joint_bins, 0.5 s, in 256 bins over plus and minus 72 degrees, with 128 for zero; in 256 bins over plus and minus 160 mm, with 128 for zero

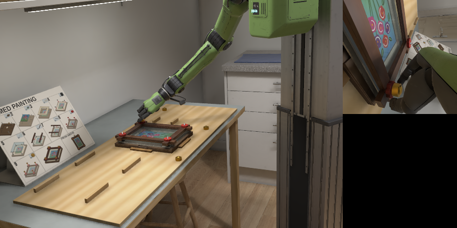R joints -26 49 64 15 -9, 337 -586 78, 43 -61 -67, 82 58 0, 16, tips 15 25 124, 15 69 125, 6 43 74, -10 40 66. Torso joints 887. Base. Camera 997 1064 648, -42 -86 -30, -88 46 -7

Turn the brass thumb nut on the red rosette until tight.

128 127 124 135 122 33 128 131 128 128 126 128 128 128 128 128 128 128 128 128 128 128
